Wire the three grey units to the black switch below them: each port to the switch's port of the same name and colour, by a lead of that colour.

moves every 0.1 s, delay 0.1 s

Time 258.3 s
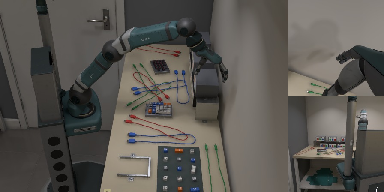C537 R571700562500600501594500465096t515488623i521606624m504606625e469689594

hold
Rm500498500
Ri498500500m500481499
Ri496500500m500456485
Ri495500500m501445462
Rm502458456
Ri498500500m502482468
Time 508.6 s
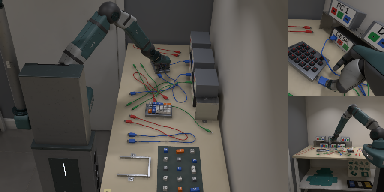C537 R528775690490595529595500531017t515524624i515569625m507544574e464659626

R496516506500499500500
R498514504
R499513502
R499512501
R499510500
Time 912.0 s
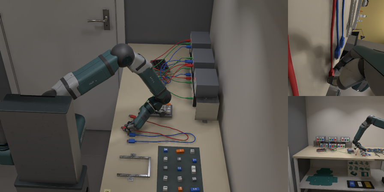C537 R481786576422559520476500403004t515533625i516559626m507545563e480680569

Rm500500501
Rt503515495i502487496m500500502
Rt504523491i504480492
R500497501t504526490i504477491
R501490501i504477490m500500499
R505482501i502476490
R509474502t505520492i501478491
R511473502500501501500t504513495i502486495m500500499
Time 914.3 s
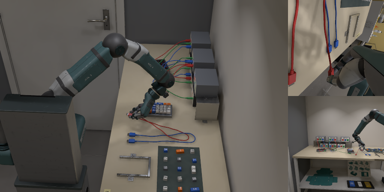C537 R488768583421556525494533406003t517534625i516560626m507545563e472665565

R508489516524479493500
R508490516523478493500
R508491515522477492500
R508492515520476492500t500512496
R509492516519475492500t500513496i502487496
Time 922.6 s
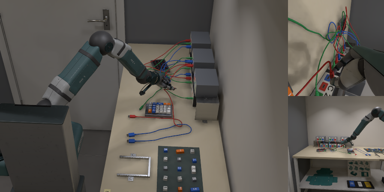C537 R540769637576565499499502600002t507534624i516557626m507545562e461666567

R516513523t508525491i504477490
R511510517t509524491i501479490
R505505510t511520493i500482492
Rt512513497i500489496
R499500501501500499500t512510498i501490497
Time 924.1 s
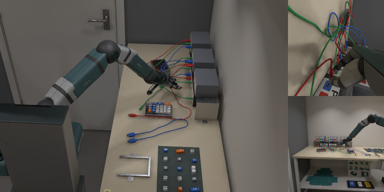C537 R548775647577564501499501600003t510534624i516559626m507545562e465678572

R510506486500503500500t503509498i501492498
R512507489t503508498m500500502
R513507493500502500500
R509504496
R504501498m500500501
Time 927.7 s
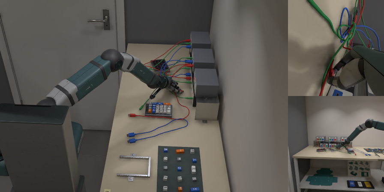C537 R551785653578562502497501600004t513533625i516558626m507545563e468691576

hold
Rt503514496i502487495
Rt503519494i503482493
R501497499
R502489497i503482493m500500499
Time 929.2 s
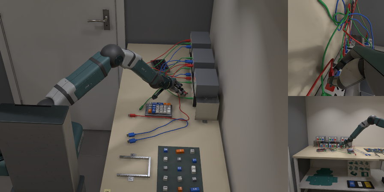C537 R556779640577564497504501600004t514533625i516559626m507545563e469682570

hold
R503500500501500499500
R506500500501500498500
R507500500501500498500
R507501500501500498500
R506501500501500498500
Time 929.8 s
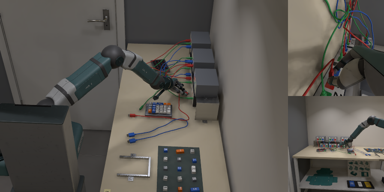C537 R558779640578562497504500600004t514533625i516559626m507545563e470683570

R506501500501500498500
R504500500501500498500
hold
hold
hold
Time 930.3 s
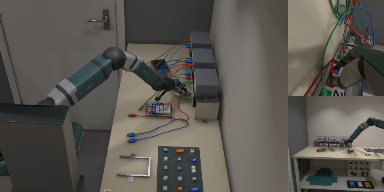C537 R560779640580560498504498600004t514533625i516559626m507545563e471685570

hold
R501500500
R503500500
R504500499
R504500499500501500500
R504500499
R504500500
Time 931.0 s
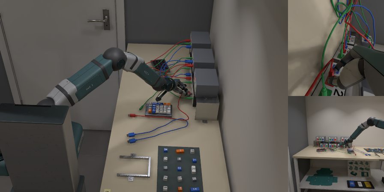C537 R561779640580560497505498600004t514533625i516559626m507545563e471685570

Rt502512497i502488496
Rt502513496i503486495
Rt502515496i503485495
Rt501517495i502484494
Rt502522493i503479492
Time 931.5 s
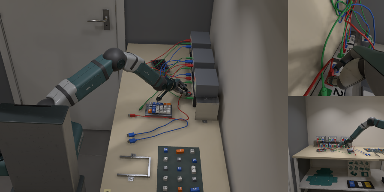C537 R562779640580560497505498600003t515533625i517558626m507545563e471686570

R502501499t503531487i505470485
R503502498t505535484i505466482
R504502499i501466481
hold
R505500499t508534484
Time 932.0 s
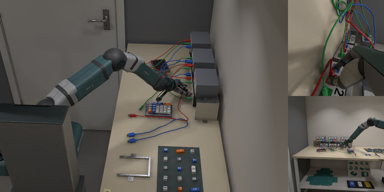C537 R562780640580560497505499600002t512534624i517558626m507545563e472686570

hold
hold
R505500499
R506500499500501500500
R507500499
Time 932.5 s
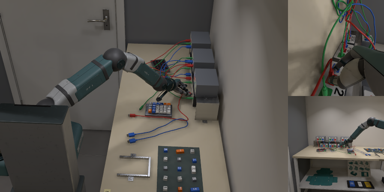C537 R562780640580560497505499600002t513534624i517558626m507545563e472686570

R507500498
R507501498
hold
hold
hold
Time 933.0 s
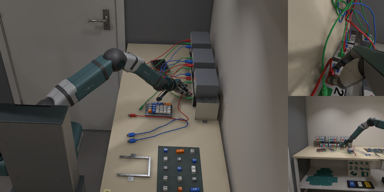C537 R562779640580560496505499600002t514534624i517558626m507545563e472686570

hold
R508500498
R509500497
Rt508534484i506466482
R510501497t505534484i506466481
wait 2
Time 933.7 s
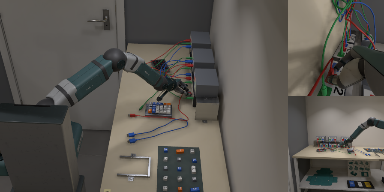C537 R563779640580560496506499600002t516534625i516558626m507545563e472686570

hold
hold
R508500497t505539479i509460476
R509500497500501500500t505541478i509459475
R510501497
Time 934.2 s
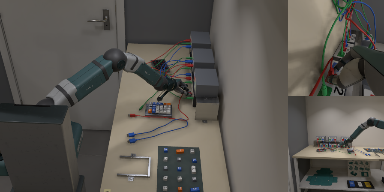C537 R563779640580560496506499600002t516535624i516558626m507545563e472686570

R510501497
hold
hold
R509502497
R508502496
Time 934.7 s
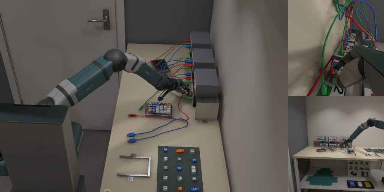C537 R564779639580560496506499600002t516535624i516559626m507545563e472687570

R509502496
R509502496500501500500
hold
R509502497
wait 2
R507502497
R504501498
R502501499500500500500
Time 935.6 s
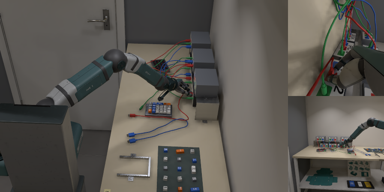C537 R564779639580560496506499600001t516535624i516559626m507545563e472687570

R500501500
R500500499
hold
R500500499500500499500
hold
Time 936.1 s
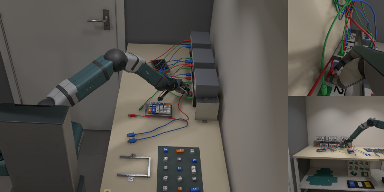C537 R564779639580560496506498600002t515535624i516559626m507545563e472686570

R500500500500500500500
Rt505535482i507464480m500501499
Rt504529488i506470486m500501498
R500500499t503520493i504480492
Rt501507498i501493498m500499500
R501500499t500499500i499501500m500499501
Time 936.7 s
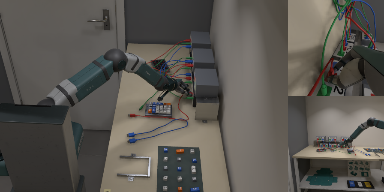C537 R564779640580560496506498600003t515534625i518559627m507546561e472686570

Rt499497500i497502500
Rt500495499i499504499m500500501
Rt500492499i499508498m500500504
R500500500t500494500m500497505
Rt500497501i499503500m499499507
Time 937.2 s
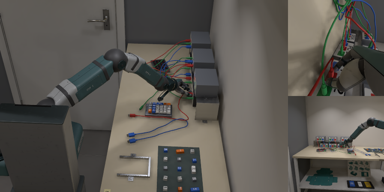C537 R564779639580560496506499600014t515526624i515567625m507544566e472687570

Rm499500506
Rt500501500m500501506
hold
Rm500500502
Rm500500501
hold
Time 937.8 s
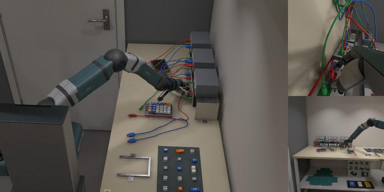C537 R564779639580560496506499600013t515527624i515567626m507543573e472687570

hold
R495493500
R490486500500499500500
R484478501500498500500
R480477501500498500500
R481479501500498500500
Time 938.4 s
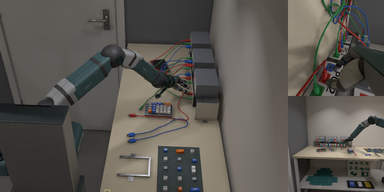C537 R559773640580560498504498600013t515527624i515567626m507543574e470681569

R485483500
R492490500
hold
hold
R500500500500500500500
R499500499500500501500t500495500i500505500
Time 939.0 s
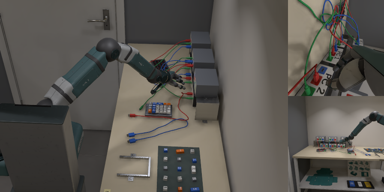C537 R554767640580560499502498600013t515527624i515567626m507543574e466673568

R497497496501502505500t500493500i500506500
R495494493502505510500
R492490488503509517500
R488488484504513522500
R486486480505518526500
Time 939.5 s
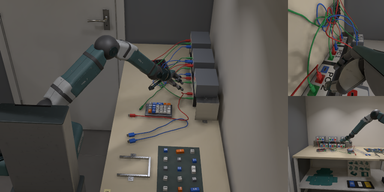C537 R551765636568573494512496599023t515520624i515573626m507543574e464669566

R484486478505521529500
R484489477504523529500
R485493477503525528500
R485496476502527527500
R485498476501528526500
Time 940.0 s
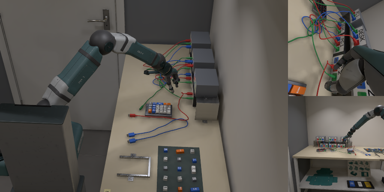C537 R540761623515597483554506584023t515520624i515573626m507543574e461659559

R484500476500528525500
R485500476499530524500
R485500476498531522500
R484501475496531521500
R483501474495531520500
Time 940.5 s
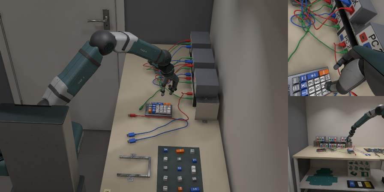C537 R529761611467593486582536546023t515520624i515573626m507543574e463658556

R483501474493532519500
R483502475492532518500
R483502475491532517500
R482502474489532516500
R481501474488532515500
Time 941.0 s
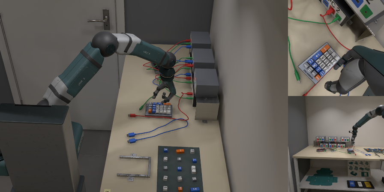C537 R519761599436577503577564491023t515520624i515573626m507543574e465659553

R480502474486532514500
R480502475485532513500
R479502475483531512500
R479501475481531511500
R478501476479530511500
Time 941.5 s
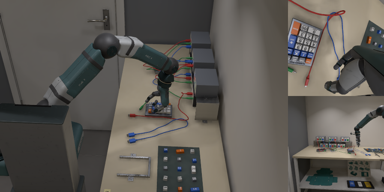C537 R509761587428566521545568442023t515520624i515573626m507543574e466659551

R477502476478528510500
R477504476476527509500
R477506476475527509500
R477510477473525508500
R477514478472523507500
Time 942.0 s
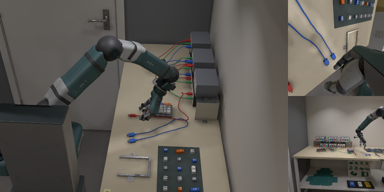C537 R498763574431566530497539408023t515520624i515573626m507543574e469661550

R479517480473520506500
R482519483476516505500
R489521490484509503500
R495522496493504502500
R498515499
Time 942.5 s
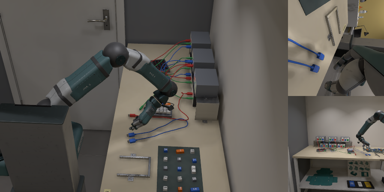C537 R490772566433570523468501405023t515520624i515573626m507543574e475669552

hold
hold
hold
hold
R502509500
R503517500
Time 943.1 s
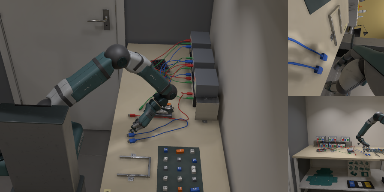C537 R490775566433570523468501405023t515520624i515573626m507543574e476672552

R503520500
R501518500
R500516500
R500514500
R500509500
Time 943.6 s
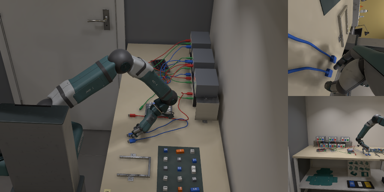C537 R491783566432570523468501405023t515520624i515573626m507543574e479678554

hold
hold
R500500507500498500500
R499500515500496500500t501500500i501501500
R498500521500495499500
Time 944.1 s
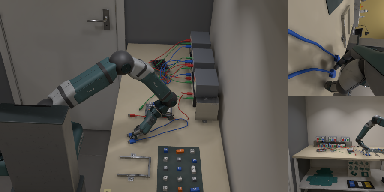C537 R491785567432570523469501405023t515520624i515573626m507543574e479680555

R497500522500494499500
R498500523500494500500i501499499
R499500522500494500500i501498499
R499500520501495500500
R499500516501496500500t500501500
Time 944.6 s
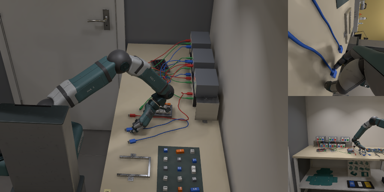C537 R489785578431570515478500402023t515520624i516574625m507543574e476683562

R499500510500498500500t500507499i500495500m500500499
R500500504500499500500t501513498i501489499m500500497
Rt500498500i499501501m500500501
hold
Ri499508501
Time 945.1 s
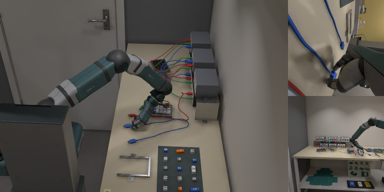C537 R489785582430570513483501402012t516528623i516567625m507543572e475685565

Rt500494500i500507500
Rt500497500
Ri500503500
Ri500499500
R499500500
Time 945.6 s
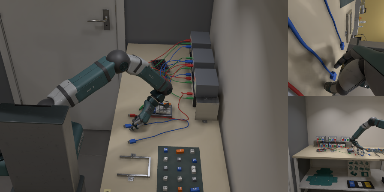C537 R489785582430570513483501402027t515518624i515578626m507543574e475685565

R495500500500499500500
R491499500
R488499499500498500500
R488499500500498500500
R489500503500497500500
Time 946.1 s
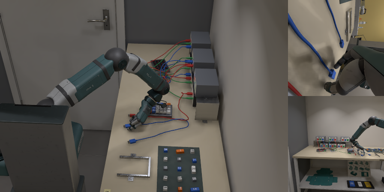C537 R485785582430570512485501401027t515518624i515576626m507543574e474683566

R492500507500497500500
R495500510500497500500
R497500510500497500500
R498500507
hold
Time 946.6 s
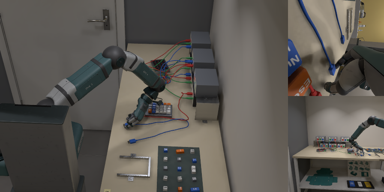C537 R482785586429570508490501401027t515518624i515576626m507543574e471683569

R500500500
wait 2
R503501500500501499500
R506501500500502498500
R505501500
hold
